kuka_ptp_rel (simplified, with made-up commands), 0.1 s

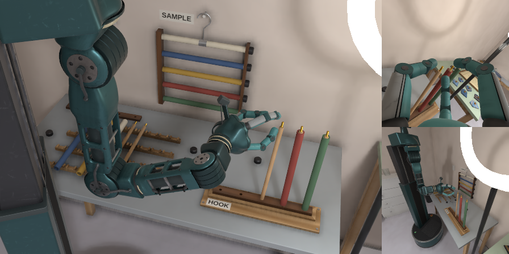R joints 31 -8 125 88 -85 27, 490 1 1073, 97 24 0, 24 -97 0, 37, tips 0 -27 153, 23 14 152, -23 13 153. Torso joints 694. Base. Camera 43 -745 1759, 23 73 -64, 96 -28 2

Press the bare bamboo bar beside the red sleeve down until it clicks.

PTP_REL {A1 -0.29, A2 2.02, A3 -2.12, A4 -0.13, A5 0.26, A6 -0.11}
GRIP(37.0)
